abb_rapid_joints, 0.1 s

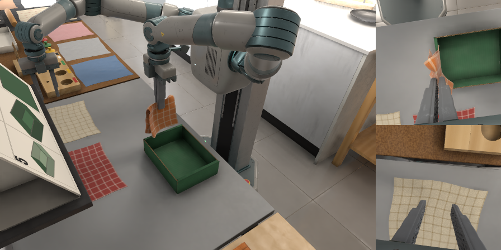R joints 105 31 -107 72 106 -85 -48, 728 -241 872, -1 1 -100, -100 6 1, 50. L joints 137 37 -118 127 122 -73 76, 440 164 972, 0 -1 -100, -1 100 -1, 3. Torso joints 548. Base. Camera 826 875 1549, -45 -63 -64, -83 55 4
T_ROB_R: MoveAbsJ [105.1,30.6,-107.2,72.4,105.7,-85.0,-47.5], vmax, fine, tool0;
T_ROB_R: g_MoveTo 49.6;
T_ROB_L: MoveAbsJ [136.6,37.3,-117.6,126.9,121.8,-72.6,76.0], vmax, fine, tool0;
T_ROB_L: g_MoveTo 3.3;
Set_torso [548.1];
Set_base [0.0,0.0,0.0];

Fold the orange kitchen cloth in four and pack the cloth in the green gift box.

T_ROB_R: MoveAbsJ [105.1,30.6,-107.2,72.3,105.7,-85.0,-47.5], vmax, fine, tool0;
T_ROB_L: MoveAbsJ [138.4,45.6,-119.5,129.3,120.4,-76.9,71.8], vmax, fine, tool0;
T_ROB_L: g_MoveTo 0.0;
Set_base [-0.1,0.0,0.0];
